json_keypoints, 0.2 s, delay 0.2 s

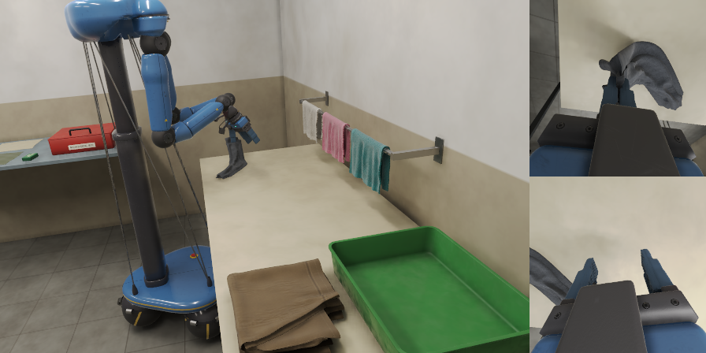R 447 -94 204, 53 0 -85, 32 -93 20, 70. L 393 253 122, 0 -10 -99, 9 -99 10, 7. Base. Camera 159 -1850 702, 17 92 -36, 97 -21 -7
{"right": {"points": [383.4, -93.2, 305.9, 432.6, -52.2, 194.9, 461.0, -135.4, 213.0]}, "left": {"points": [393.9, 265.0, 240.9, 394.6, 239.3, 122.9, 392.3, 265.9, 120.2]}, "base": [0.0, 0.0, 0.000]}

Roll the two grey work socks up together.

{"right": {"points": [381.6, -93.2, 305.3, 430.1, -54.0, 193.4, 464.8, -133.5, 216.6]}, "left": {"points": [393.5, 262.1, 251.3, 397.3, 239.1, 133.2, 395.4, 259.0, 131.0]}}
